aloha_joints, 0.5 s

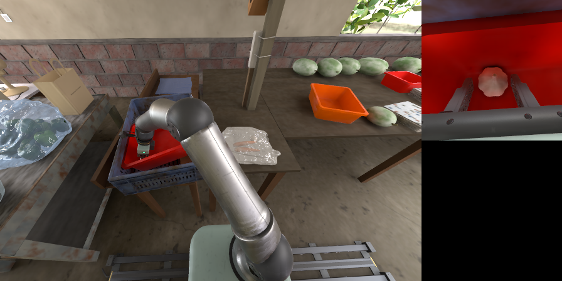R joints -40 41 5 86 20 44 109, 453 476 57, -7 34 -94, 98 18 0, 58. Torso joints 529. Base. Camera 12 147 651, 67 -3 -74, -4 -100 0
[-0.699, 0.712, 0.080, 1.510, 0.356, 0.762, 1.907, 0.53, 0.529, 0.000, 0.000, 0.000]

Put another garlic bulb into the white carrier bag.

[-0.706, 0.746, 0.082, 1.503, 0.360, 0.733, 1.904, 0.53, 0.529, 0.000, 0.000, 0.000]
